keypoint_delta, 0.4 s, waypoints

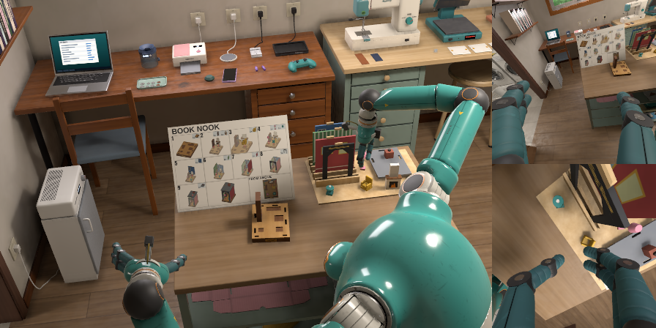R 320 1131 1527, -3 100 3, 41 -2 91, 28, tips 0 -23 145, 12 22 146, -12 22 146. L -277 881 875, -16 42 89, 96 26 4, 126, tips 0 75 145, 12 -74 147, -12 -74 147. Base. Camera 2152, -4 59 80, 100 7 0

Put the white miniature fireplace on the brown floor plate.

R647519531480496488445496505t500501500i500500500m500500500 L500500500500500501500500501
